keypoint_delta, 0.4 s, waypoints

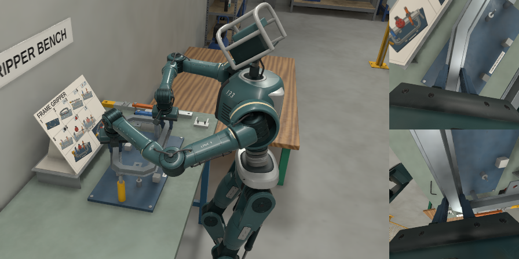R -85 894 1513, 5 92 38, -99 0 15, 28. L -286 900 1319, -6 92 38, 99 0 17, 28. Base. Camera 1086, 2 51 86, 100 -5 0

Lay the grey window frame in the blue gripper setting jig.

R500500499474498506530499498 L500498499471501494526500503 B494472475
